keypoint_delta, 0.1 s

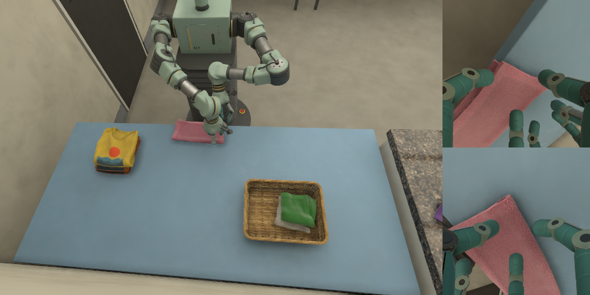R -96 969 619, 0 100 5, -89 2 -45, 44, tips 0 -30 147, 26 15 146, -26 15 146. L -62 978 726, 5 87 -49, 90 -26 -36, 57, tips 0 36 147, 32 -18 147, -32 -18 146. Base. Camera 1835, -6 87 49, 100 7 0

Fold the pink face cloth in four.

R514507500503501505496501498t500500500i500501500m500500500 L498507500500501504504496494t500500500i500500500m500500500 B500500500
